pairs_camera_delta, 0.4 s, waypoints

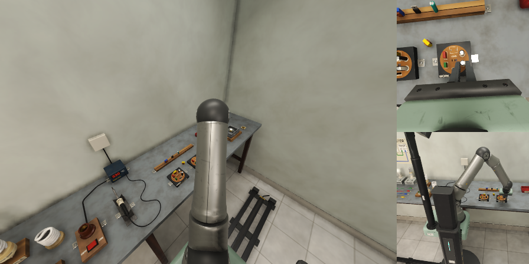R 23 172 907, -36 50 78, 69 -42 59, 12. Base. Camera 1522, 0 -81 -58

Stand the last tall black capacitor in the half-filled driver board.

position x=+0 y=+4 z=+2 rotation rx=+0.1 ry=+0.1 rz=-0.1 grip=-12 | base forward=+0 left=+0 turn_left=+0.0
